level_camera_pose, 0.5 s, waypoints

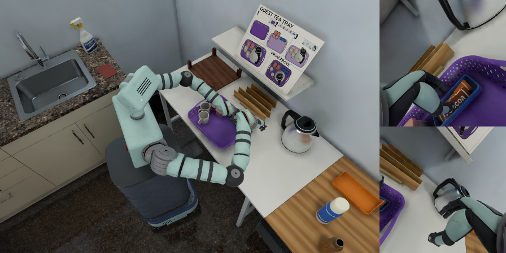R 276 1131 724, 0 100 0, 94 0 34, 46, tips 12 10 105, 17 68 106, 3 69 106. L 209 1279 907, 0 100 0, -81 0 -58, 27, tips 13 -20 104, 17 -59 105, 3 -59 105. Base. Camera 1318, -6 83 56, 100 8 0
R569783431500600500594500534046t500500500i500500500m500500500 L552820477500600500419500442027t500500500i500500500m500500500 B500500500

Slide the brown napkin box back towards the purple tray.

L551806483500600500418500443027t500499500i500499500
